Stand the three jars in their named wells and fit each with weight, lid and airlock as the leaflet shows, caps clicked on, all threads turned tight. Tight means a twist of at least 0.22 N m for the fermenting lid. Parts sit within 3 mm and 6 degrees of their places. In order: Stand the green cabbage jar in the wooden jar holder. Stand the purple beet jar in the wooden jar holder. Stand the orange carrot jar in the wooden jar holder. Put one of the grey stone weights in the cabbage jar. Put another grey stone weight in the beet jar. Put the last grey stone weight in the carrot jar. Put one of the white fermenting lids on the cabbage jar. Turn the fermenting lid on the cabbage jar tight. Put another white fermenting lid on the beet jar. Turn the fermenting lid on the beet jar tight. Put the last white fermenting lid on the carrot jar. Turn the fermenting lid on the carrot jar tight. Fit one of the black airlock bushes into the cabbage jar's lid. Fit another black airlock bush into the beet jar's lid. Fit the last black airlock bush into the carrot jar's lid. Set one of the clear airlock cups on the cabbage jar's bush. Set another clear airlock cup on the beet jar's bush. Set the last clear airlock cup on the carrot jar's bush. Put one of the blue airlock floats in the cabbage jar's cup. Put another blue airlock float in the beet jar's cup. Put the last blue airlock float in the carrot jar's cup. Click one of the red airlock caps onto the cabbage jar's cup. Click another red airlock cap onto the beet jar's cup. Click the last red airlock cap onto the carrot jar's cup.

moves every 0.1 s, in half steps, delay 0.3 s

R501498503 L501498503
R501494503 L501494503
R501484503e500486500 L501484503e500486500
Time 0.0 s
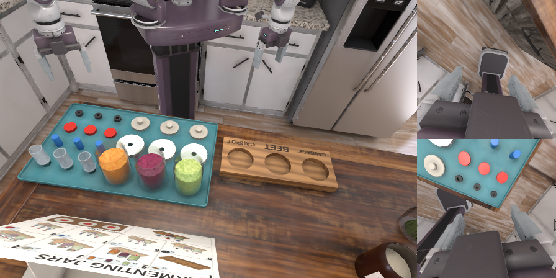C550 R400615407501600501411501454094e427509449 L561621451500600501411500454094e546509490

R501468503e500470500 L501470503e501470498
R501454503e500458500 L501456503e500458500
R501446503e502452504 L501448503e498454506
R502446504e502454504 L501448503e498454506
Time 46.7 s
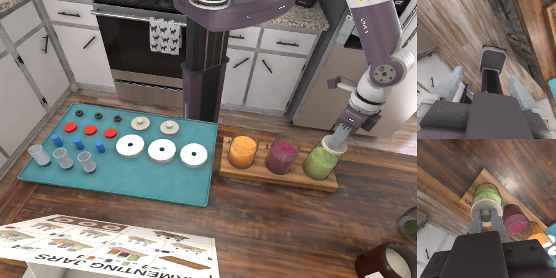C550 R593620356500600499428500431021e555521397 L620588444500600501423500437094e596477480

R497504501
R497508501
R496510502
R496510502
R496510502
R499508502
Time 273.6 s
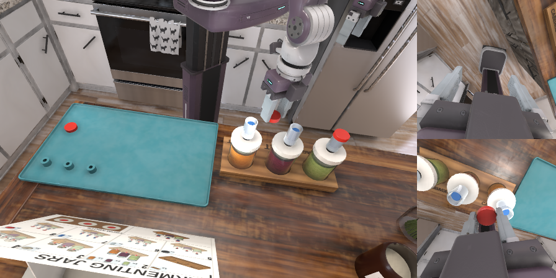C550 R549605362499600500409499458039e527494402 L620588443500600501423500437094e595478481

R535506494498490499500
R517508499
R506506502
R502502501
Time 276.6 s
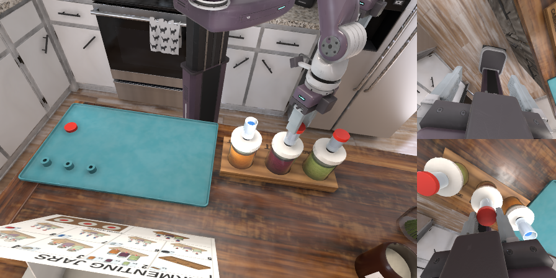C550 R564610359500600500417500445039e537502399 L620588443500600501423500437094e595478481

R498496503
R497496505
R499500504
R499506504
R499510502
R499510502
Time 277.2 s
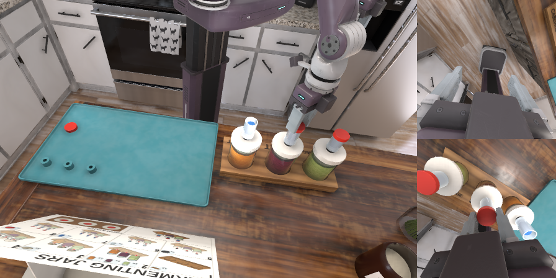C550 R563610359500600500417500445039e537502399 L620588444500600501423500437094e595478481

R499510502
R498498503
hold
hold
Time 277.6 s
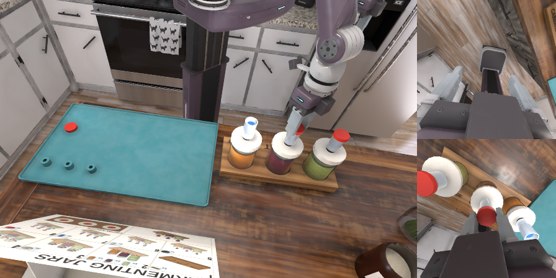C550 R564612359500600500417500445039e538503399 L620588444500600501423500437094e595478481

hold
hold
hold
hold
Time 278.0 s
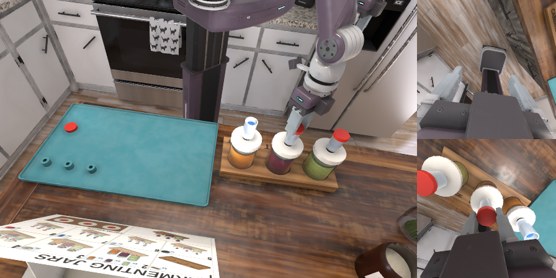C550 R563612359500600500417500445039e537503399 L620588443500600501423500437094e595478481

R498502503
R498506503
R498510503
R497516505
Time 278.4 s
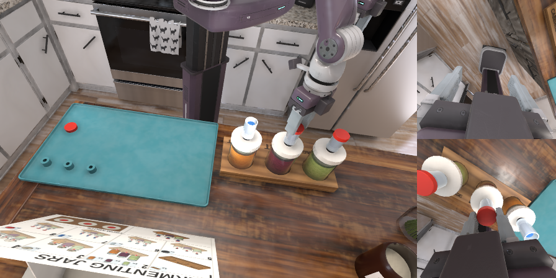C550 R563612359500600500417500445039e537503399 L620588444500600501423500437094e595478481

R495518504
R495524504
R500500500500500500500
R499498502
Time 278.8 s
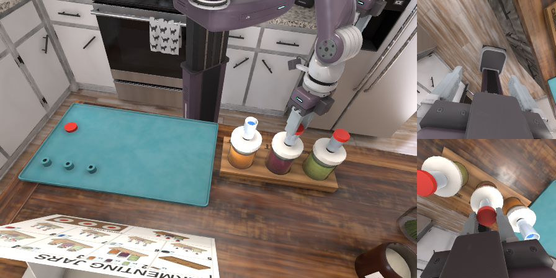C550 R563612359500600499417500445039e538503399 L620588444500600501423500437094e595478481

hold
hold
R498498503500500500500
hold
